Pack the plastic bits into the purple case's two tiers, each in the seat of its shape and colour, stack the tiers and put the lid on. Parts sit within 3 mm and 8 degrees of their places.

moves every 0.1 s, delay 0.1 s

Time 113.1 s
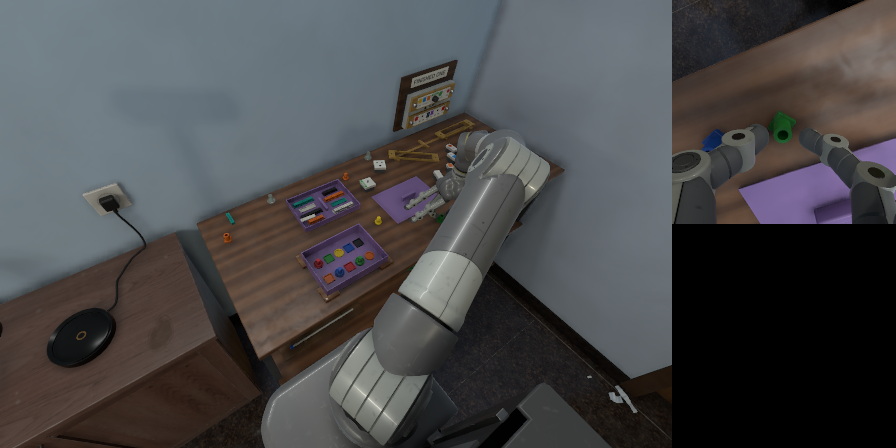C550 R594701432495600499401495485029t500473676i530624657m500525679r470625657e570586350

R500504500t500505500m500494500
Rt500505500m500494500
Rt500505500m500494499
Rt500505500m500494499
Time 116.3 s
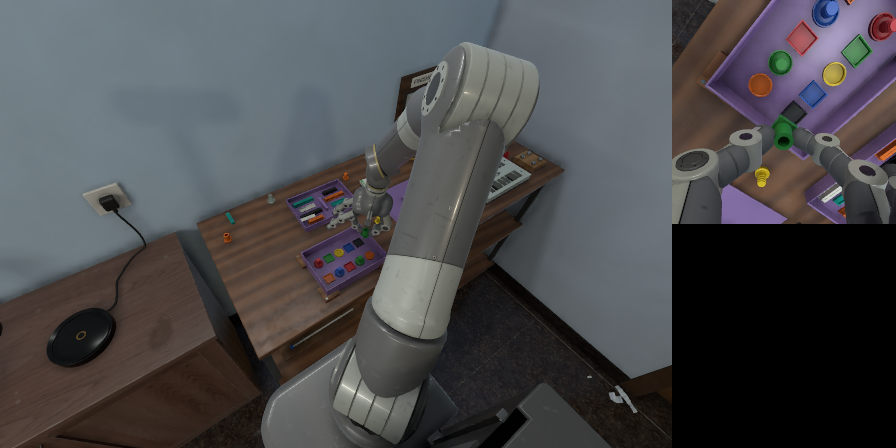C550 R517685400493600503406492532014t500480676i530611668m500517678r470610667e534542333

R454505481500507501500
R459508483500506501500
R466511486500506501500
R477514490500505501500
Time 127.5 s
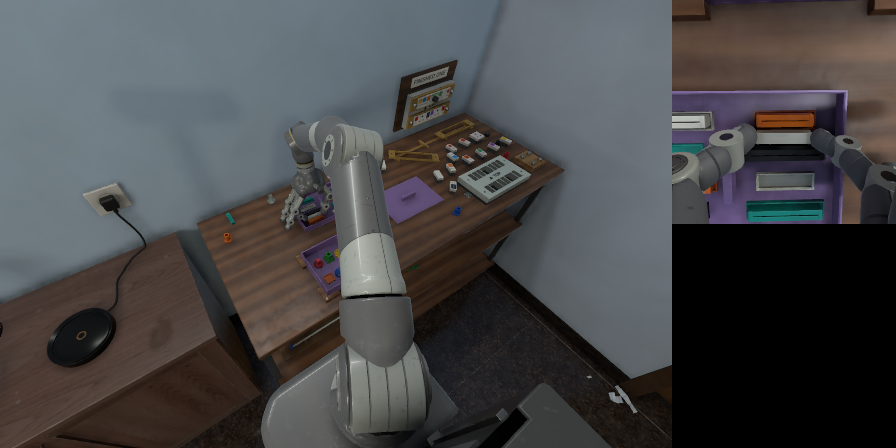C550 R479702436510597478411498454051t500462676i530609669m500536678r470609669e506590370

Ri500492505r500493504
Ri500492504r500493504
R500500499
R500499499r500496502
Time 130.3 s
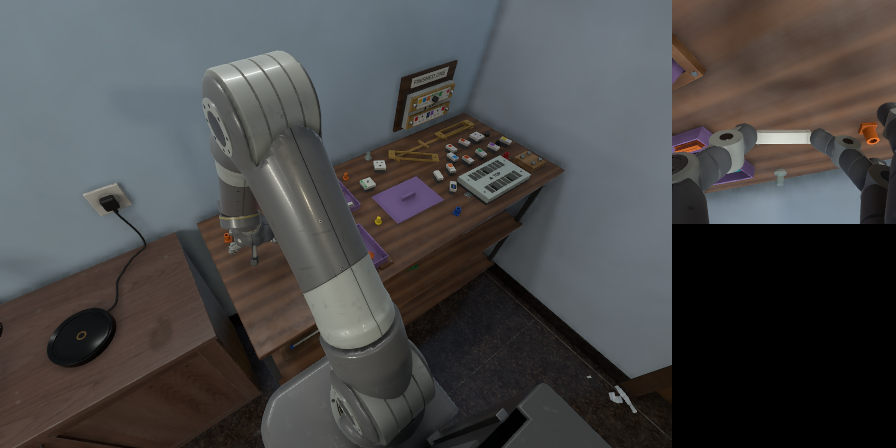C550 R440689393497590543400499496051t500462676i530595677m500536678r470597676e474542322

R486503484509506500500
R482505481510507500500
R476509475514509499500
R474515472517510498500
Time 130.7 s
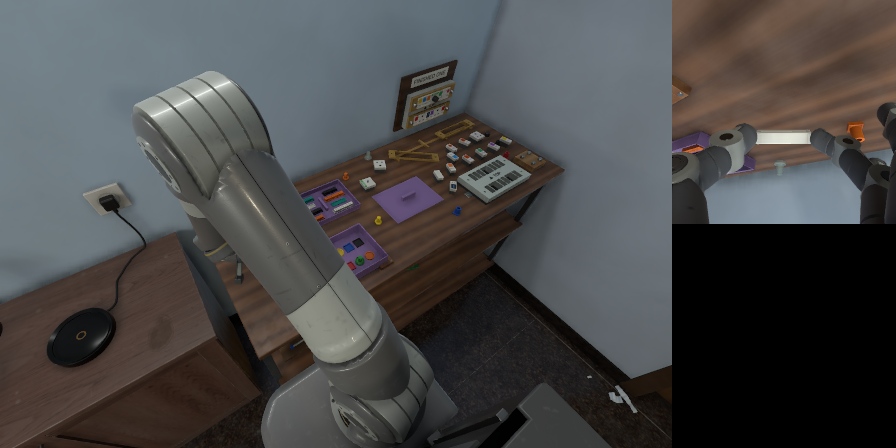C550 R433690385502583556400499505051t500462676i530595677m500536678r470597676e460546312

R476519474516510498500
R483520481513508499500
R491519490510506499500
R497514496507504499500
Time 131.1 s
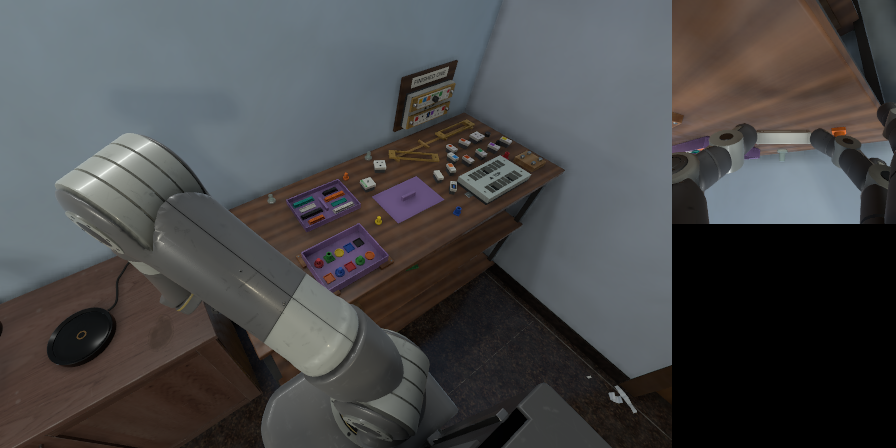C550 R424698376512569571402499518051t500462676i530595677m500536678r470597676e443560305

R499507498
hold
hold
hold
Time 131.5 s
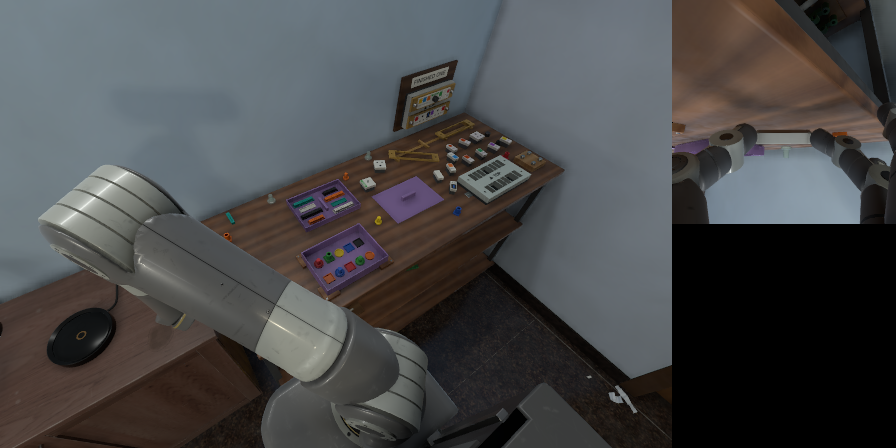C550 R424701375515566574402499521051t500462676i530595677m500536678r470597676e440562304

R500503501495500500500
R501505502490500501500
R501506502490500502500
R500506501493500502500
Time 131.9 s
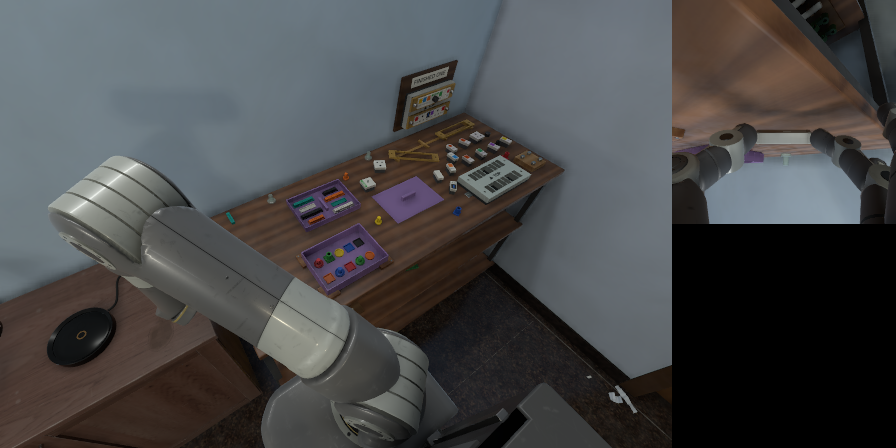C550 R424702376514572568402500521051t500462676i530595677m500536678r470597676e443560309

R499505500
R500503500
R501502501
Rt500508499m500489498
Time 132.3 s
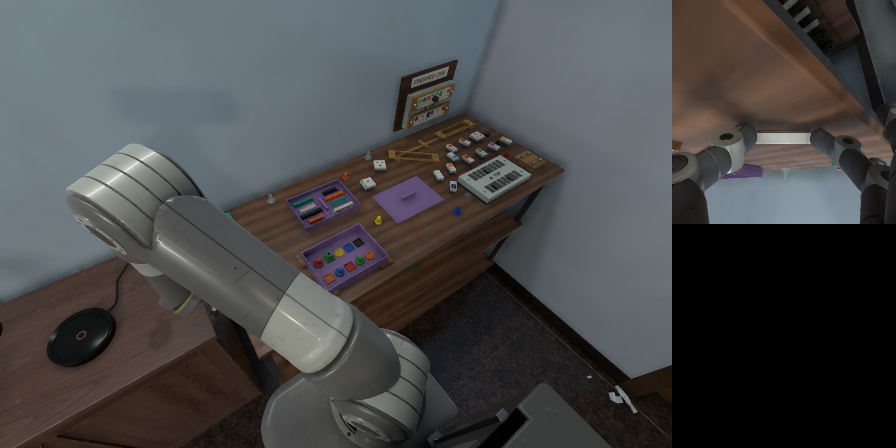C550 R424704375513575565402499521051t500462676i530595677m500536678r470597676e444560310

R500501500t500503500m500496500
Rt500499500m500501500
Rt500498500m500502500
Rt500496500m500503500
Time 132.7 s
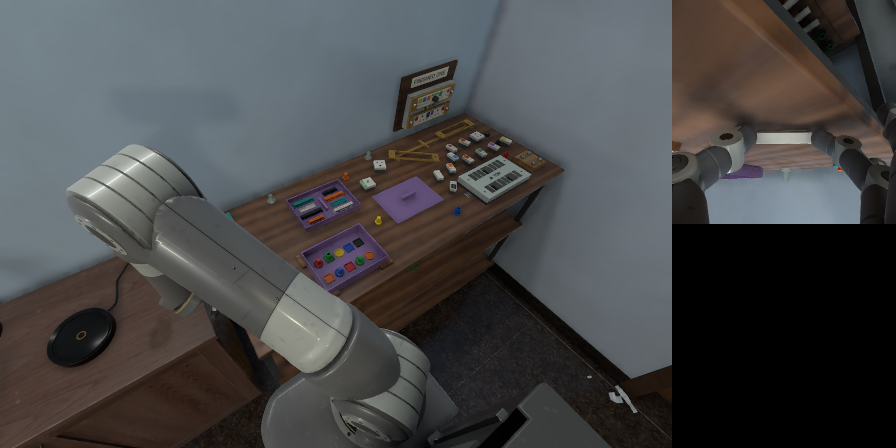C550 R424705376513575565402499521053t500461676i530595677m500538678r470597676e444561311

Rt500495500m500503500
Rt500495500
Rt500495500
Rt500496500
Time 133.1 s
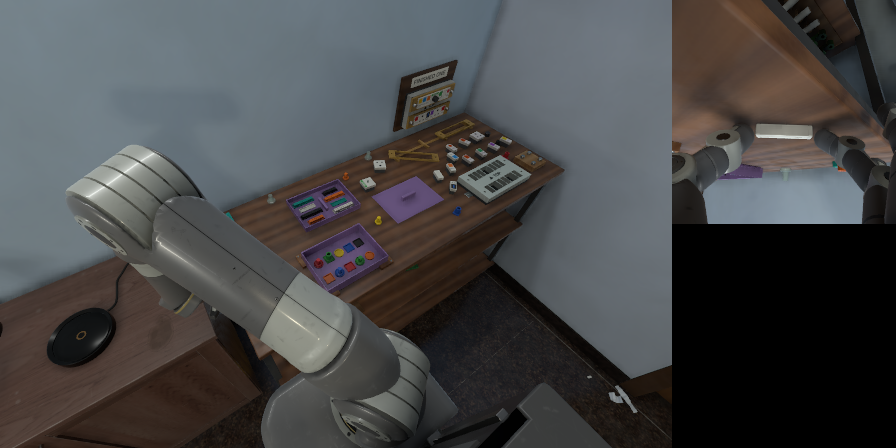C550 R424705376513575565402499521060t500457676i530595677m500541678r470597676e444561310

Rt500496500
hold
R500498500
R500496500
R500493500t500501500i500510495r500509495
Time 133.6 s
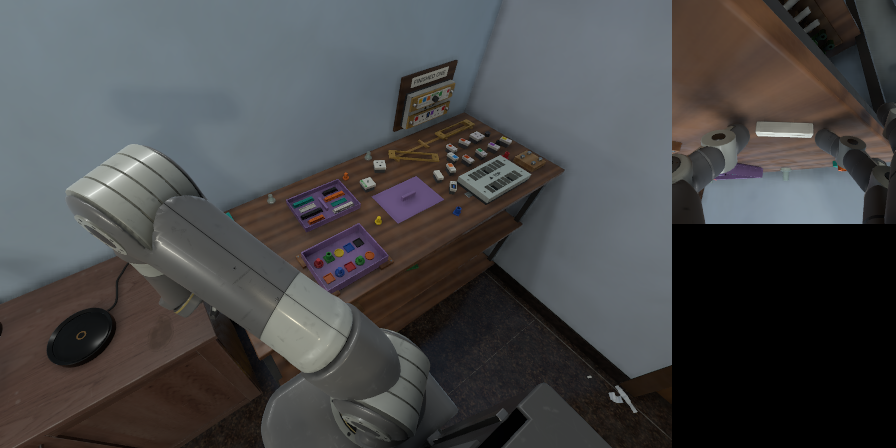C550 R424704375513575565402499521064t500454676i530595677m500541678r470597676e444560310

R500492500i500517491m500501500r500516490
R500494500i500521487r500517490
Ri500519487r500516489
Rr500514490
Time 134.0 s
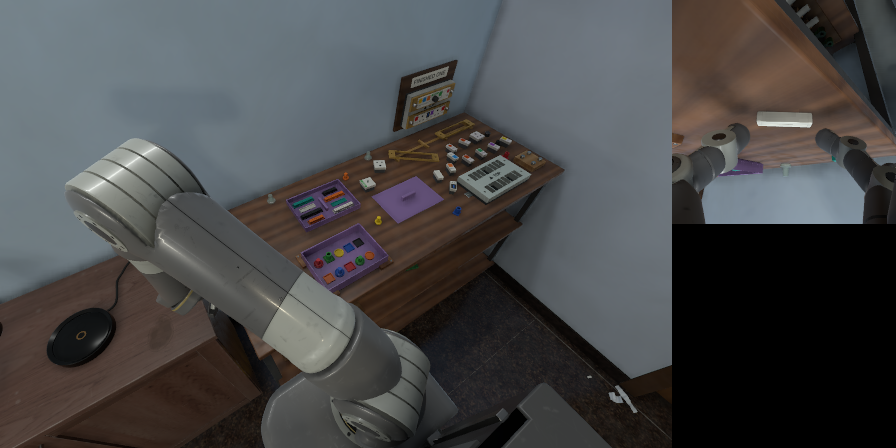C550 R424702375513575565402499521063t500455676i530615665m500541678r470614666e446558310

Ri500509493r500510492
Ri500505496r500507494
R500494500499500500500
R500489501499502500500
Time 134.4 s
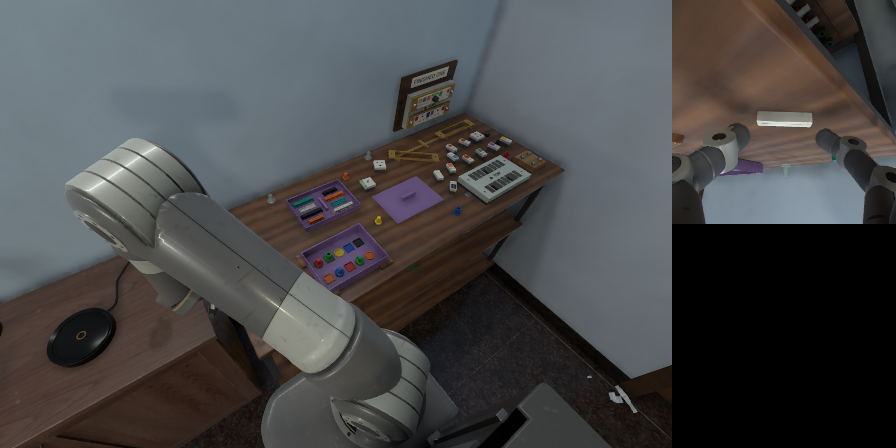C550 R424701375513575564402499521063t500455676i530624658m500541678r470624658e447557310

R500491501497508501500i500501499
R499496501494514502500
R498498503491519503500
R499497503490522504500
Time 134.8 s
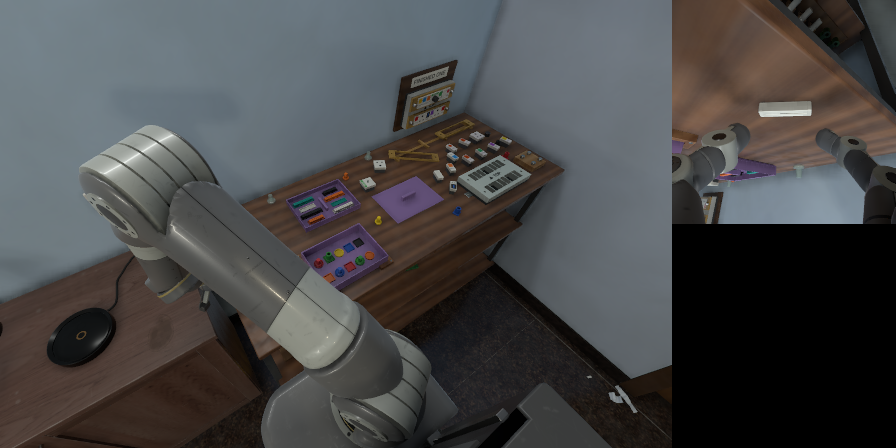C550 R424698376522581555408499539063t500455676i530624657m500541678r470625657e450556315

R499497503490524506500
R499497503490526507500
R500497503490526508500
R501497503491526509500
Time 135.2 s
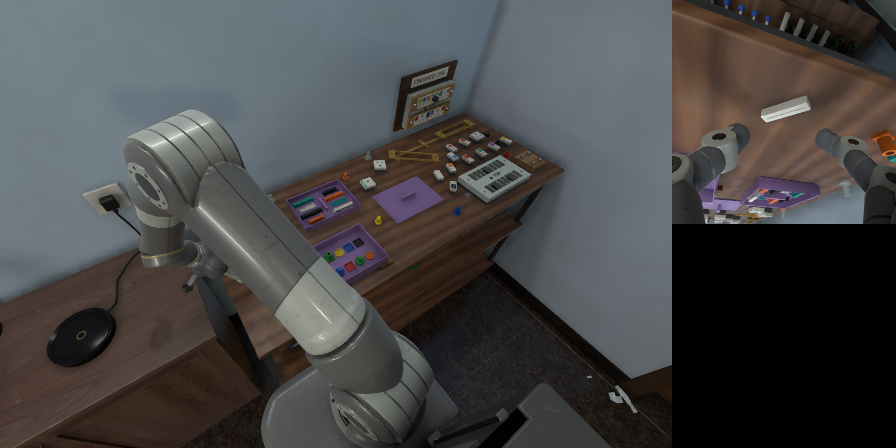C550 R423697376530590532429499571063t500455676i530624657m500542678r470625657e456557325

R502497503492526510500
R501497503493526511500t500504500m500496500
R502497503494526511500t500512500m500488500
R502497502495526512500m500488500
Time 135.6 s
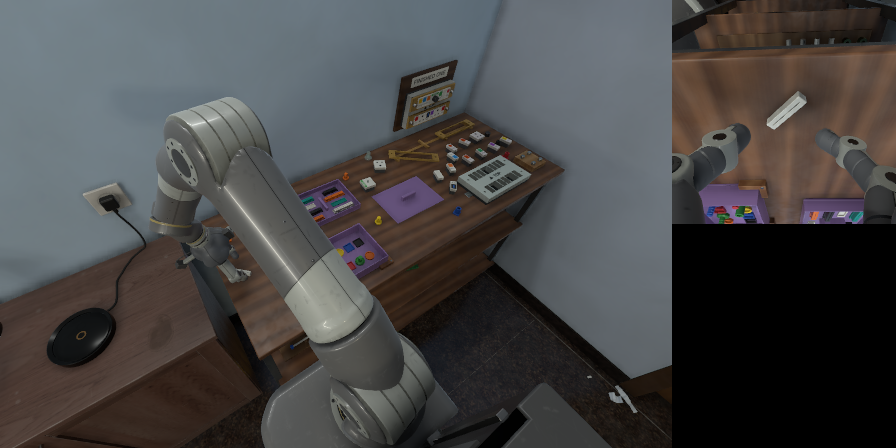C550 R424696377524596511463499593057t500458676i530624657m500538678r470625657e464557333

R502497502497526512500t500512500m500488500e523494513
R502498502498526512500t500512500m500488500
R502498502499524511500t500511500m500495500
R502499501500520510500t500505500m500494500
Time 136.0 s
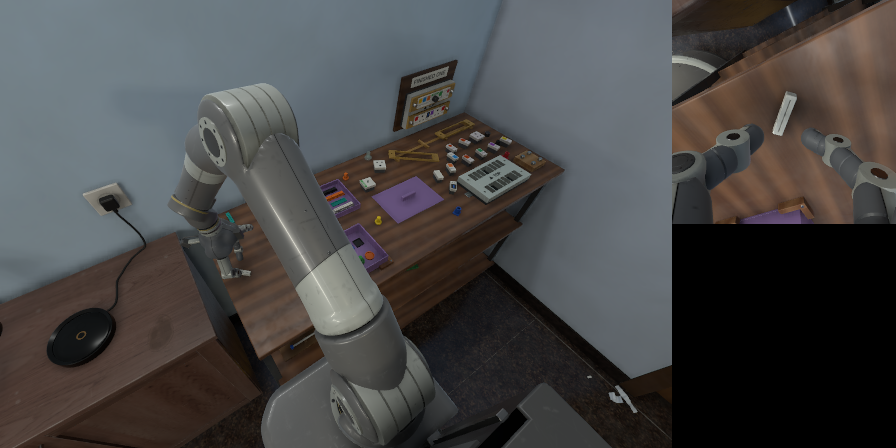C550 R424695378509600502502498600029t500472676i530624657m500524678r470625657e472554336

R501500501500515508500t500505500
R501500501500511506500t500504499i500499501m500491498r500498501
R501500501t500502500i500500499m500499500r500501500
Rt500504499i500498501m500493498r500499501
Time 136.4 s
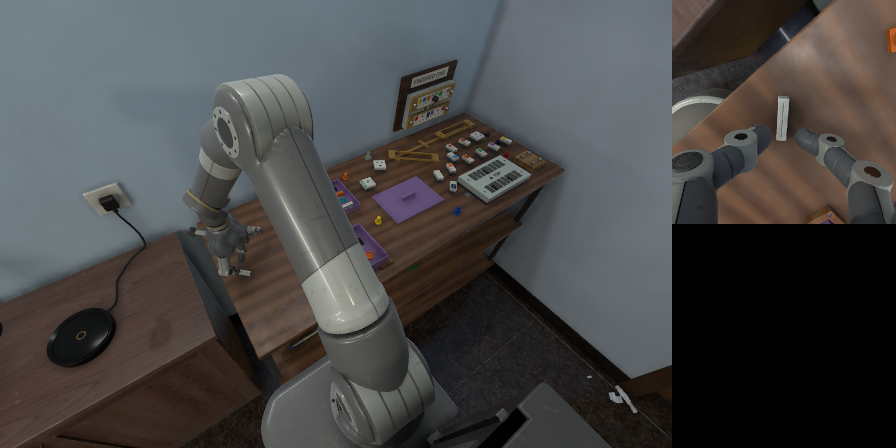C550 R424695378500600501519499598019t500477675i530624658m500518677r470623658e476552337

R500500500501500500500t500500501i500501499m500503501r500501499
hold
R500500500500500500500
R500502500
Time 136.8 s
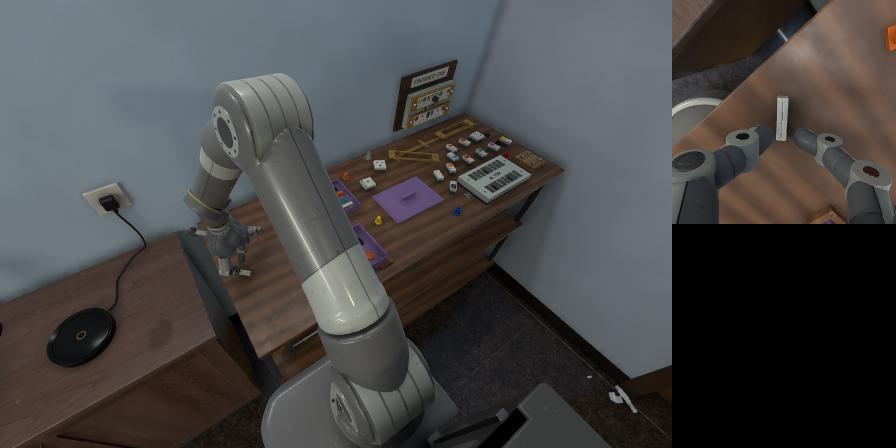C550 R424695378500600502519498598021t500477676i530625656m500520678r470624657e476552337

R500510500r500501500
R500519499
R500520499
R500515500
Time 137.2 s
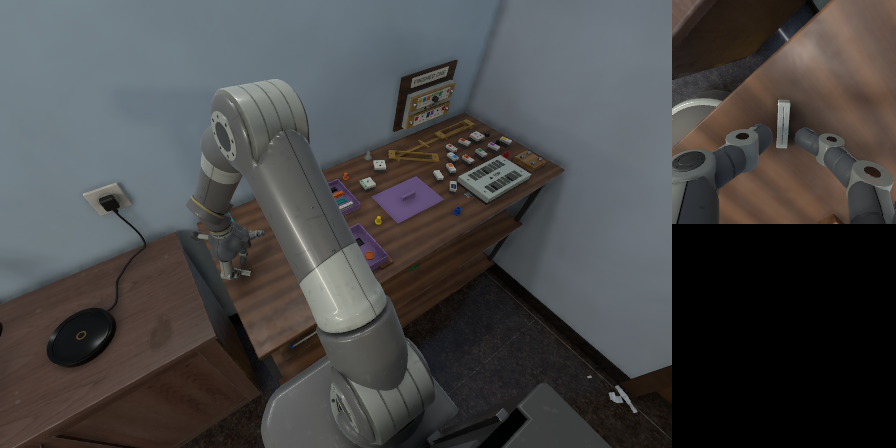C550 R424701378500600501519499598021t500476676i530625657m500521678r470625656e473555339

R500510500
R500507500
R500504500
hold
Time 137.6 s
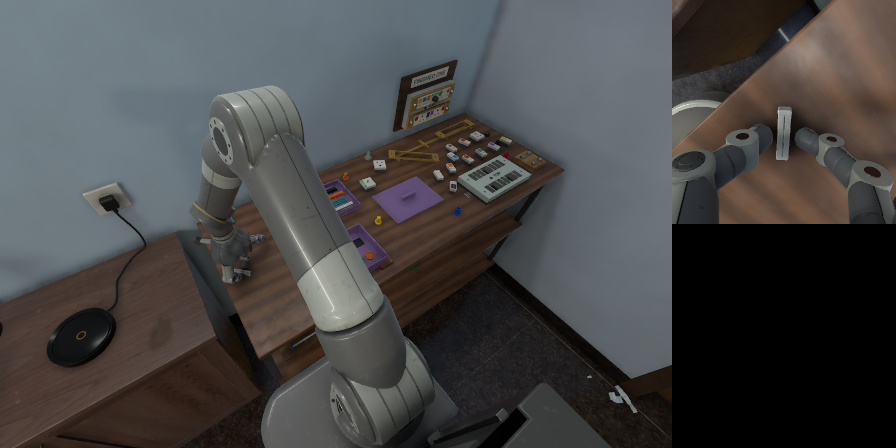C550 R424704378500600501519499598021t500477676i530625657m500521678r470625657e472557340

Rt500505500m500495500
Rt500506500
Rm500494500
R501502501t500506500m500494500
Rt500506500m500494500
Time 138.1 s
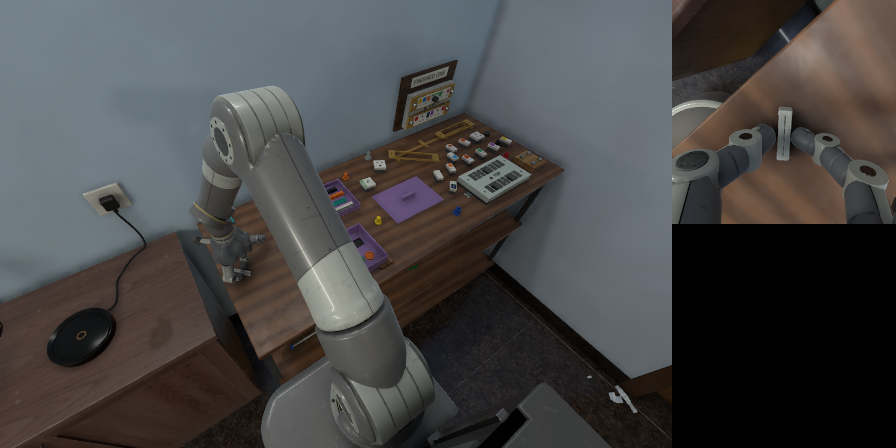C550 R424704378500600501519499598012t500481676i530625657m500516679r470625657e472557340

Rt500501499m500499499
Rt500504498i500498502m500494497r500499501
Rt500508496i500493506m500488494r500495504
Rt500511496m500485494r500492507
Ri500493506r500492506
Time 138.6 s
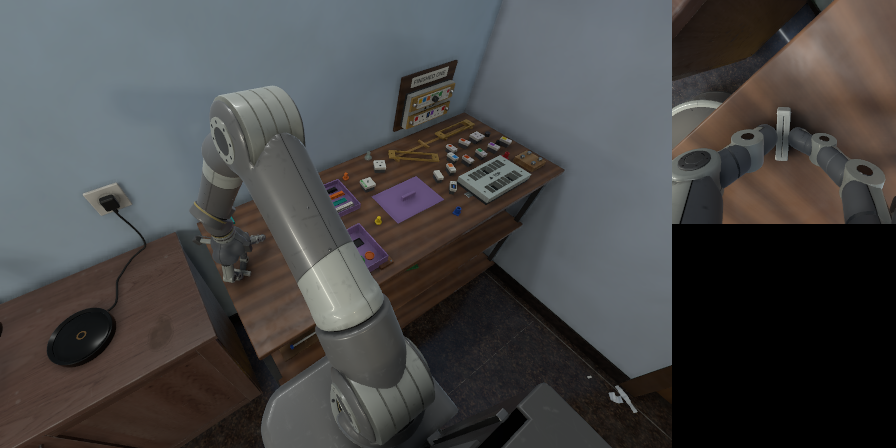C550 R424704378500600501519499598009t500482676i530621660m500513678r470622659e472557340

Ri500492506r500492506
Ri500492506r500492506
Ri500492506r500492505
Ri500492505r500492505
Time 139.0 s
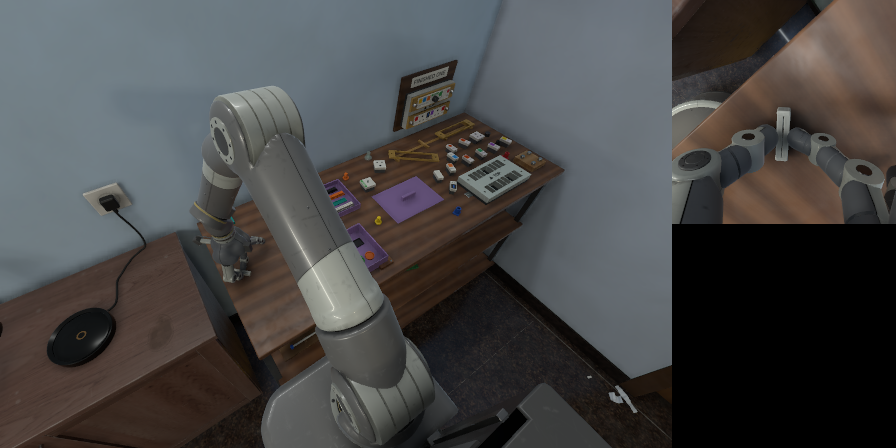C550 R424704378500600501519499598008t500482676i530613667m500513678r470613667e472557340

R501500500i500492505r500492505
R501496501r500492505
R501489501500499500500i500494503r500492505
R502481502500498500500
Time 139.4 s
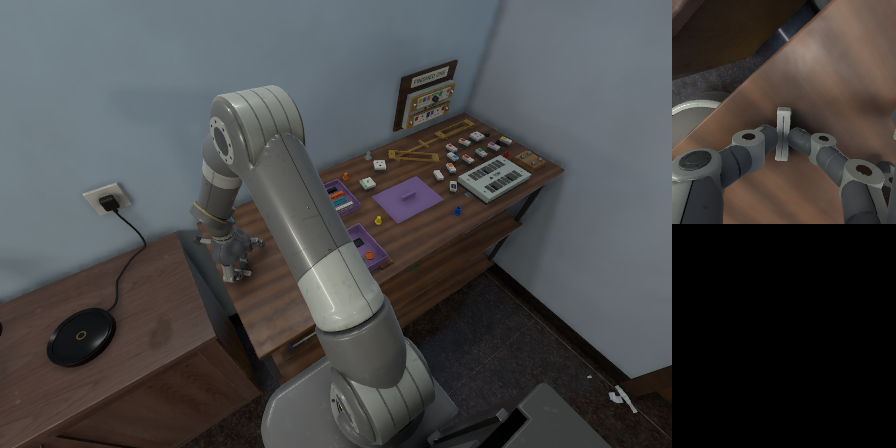C550 R424703378500600501519499598008t500483676i530604672m500513678r470603673e473556339

R507475510500495500500i500496502r500497501
R513472520500492500500i500495502
R521477530500490500500
R526483537500489500500i500496502r500497501
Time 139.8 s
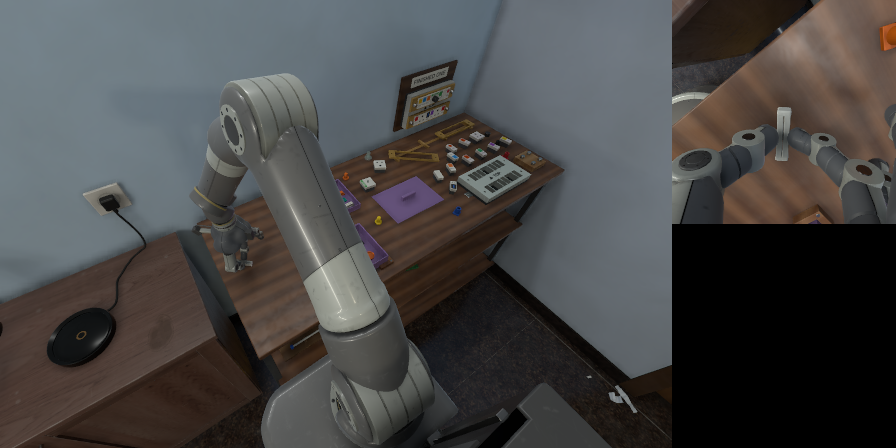C550 R428692384500600502509498600008t500483676i530598675m500513678r470598675e481551339

R528489541500488500500
R529493542500488499500
R529496542500489499500e522511520
R529498542500489500500e523513521
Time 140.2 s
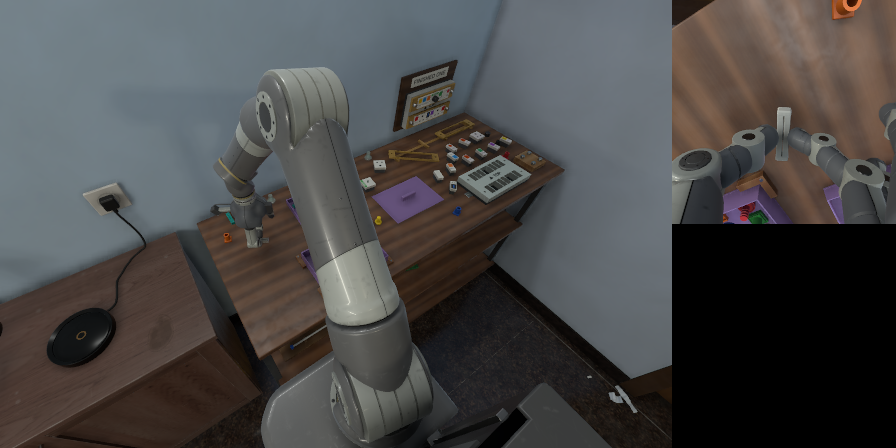C550 R443688404500600502489498599008t500483676i530596676m500513678r470596676e491554346

R530500543500489500500
R529500542500488500500
R529501542500488500500
R529501542500489500500
